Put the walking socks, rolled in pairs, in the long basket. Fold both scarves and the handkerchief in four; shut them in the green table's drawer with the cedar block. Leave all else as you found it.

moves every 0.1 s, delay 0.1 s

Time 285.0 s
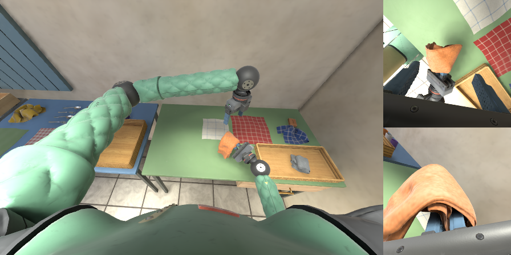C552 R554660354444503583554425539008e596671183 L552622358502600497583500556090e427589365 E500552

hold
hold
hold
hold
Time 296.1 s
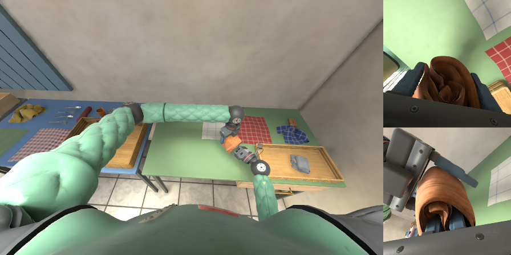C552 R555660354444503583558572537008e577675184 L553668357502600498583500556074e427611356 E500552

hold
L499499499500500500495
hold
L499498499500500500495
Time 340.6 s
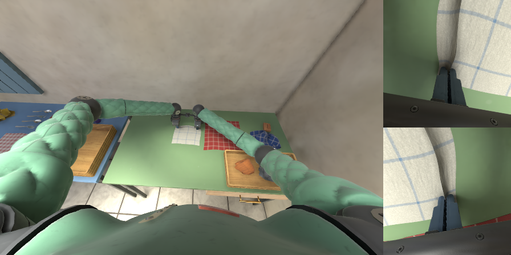C553 R512716413500600503511497599002e598651317 L471716417500600503489503401002e382597347 E500552

R500484490509500499500 L499483490510501499500
R499484488510500499500 L500483489510501499500
R499486487510500499500 L499485488510500499500
R500488488511500499500 L499487488510500499500
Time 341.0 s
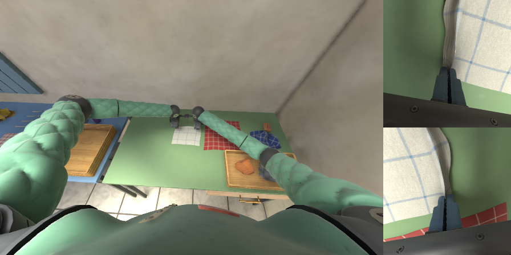C553 R512710410502599517510483598002e604652313 L471710413501598517489517402002e374593345 E500552

R499490488511500499500 L499490487511500499500
R500491488510500499500 L499492487511500499500e490502493
R499493487510500499500 L499493487511500499500e491503493
R499493487511500499500 L500493487510500499500
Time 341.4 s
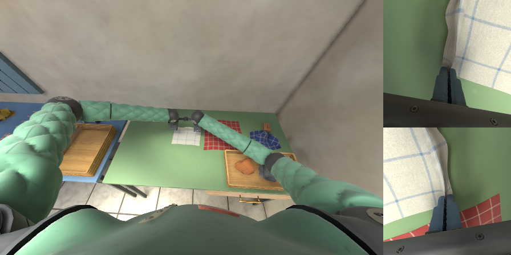C552 R512706405503595532510468594002e610654307 L470706408503594533489533406002e368593340 E500552

R499494487511500499500 L500495487510500499500
R499497486511500499500 L499497487511500499500
R499501486511500499500 L498501485511500499500
R500503486510500499500 L499503485510500499500
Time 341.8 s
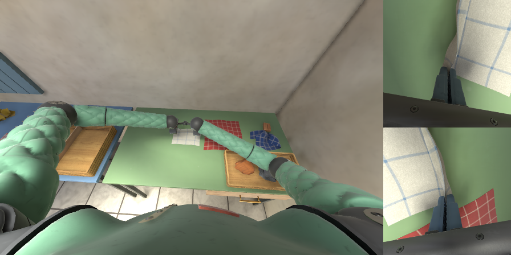C552 R511705399505588547510453588002e613656302 L469705403504588547490547412002e362597335 E500552

R499506485510500499500 L500506485510500499500
R500508486510500499500 L499508486511500499500
R499509487510500499500 L500509486510500499500
R499509488509500499500 L500509488508500499500
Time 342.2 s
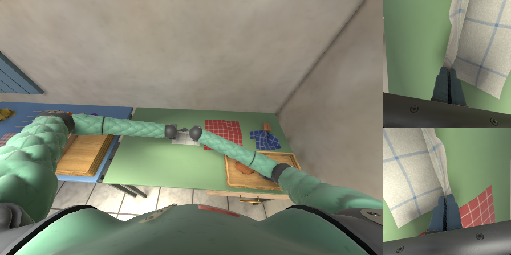C552 R510708394506580559509441580002e615659295 L469708397506580560491560420002e360605329 E500552

R500508491506500499500 L500507492506500499500
R501505494504500500500 L500505494505500499500e503508497
R501503496503500500500
L501500498
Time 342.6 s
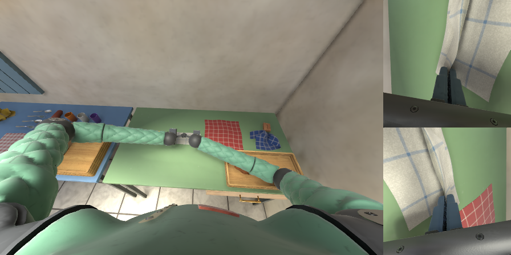C552 R510711391507575566508434574002e616661292 L468711394507575566492567426002e359608327 E500552

hold
hold
hold
hold
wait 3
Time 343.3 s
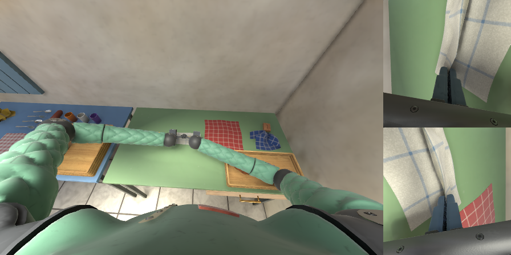C552 R510712391507575566508433574002e616661292 L468711394507575566492567426002e359608327 E500552

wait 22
L500499498501500500500
R500499498501500500500 L500500497
R500499496502500500500 L500500496502500500500
R500500495502500499500 L501500495503500500500
R500501494502500499500 L501501494503499500500
